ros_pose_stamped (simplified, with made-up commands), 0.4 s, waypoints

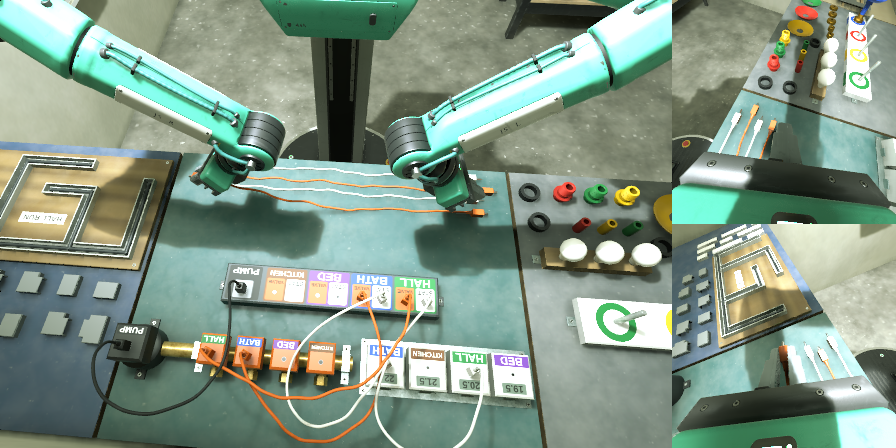R 460 -247 113, -11 -71 -70, -97 22 -6, 12. L 475 282 128, -9 71 -70, 99 14 1, 0. Base. Camera 858 50 747, -44 -3 -90, -7 100 0
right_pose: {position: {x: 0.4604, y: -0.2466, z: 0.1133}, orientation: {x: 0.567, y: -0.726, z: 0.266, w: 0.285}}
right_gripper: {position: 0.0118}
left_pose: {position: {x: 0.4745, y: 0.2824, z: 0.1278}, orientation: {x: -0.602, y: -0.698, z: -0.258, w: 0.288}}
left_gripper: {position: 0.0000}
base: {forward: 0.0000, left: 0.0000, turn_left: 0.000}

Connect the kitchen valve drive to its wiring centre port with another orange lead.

right_pose: {position: {x: 0.4603, y: -0.2468, z: 0.1132}, orientation: {x: 0.567, y: -0.726, z: 0.265, w: 0.285}}
right_gripper: {position: 0.0000}
left_pose: {position: {x: 0.4668, y: 0.2849, z: 0.1299}, orientation: {x: -0.608, y: -0.687, z: -0.271, w: 0.292}}
left_gripper: {position: 0.0190}
base: {forward: 0.0001, left: -0.0001, turn_left: 0.000}
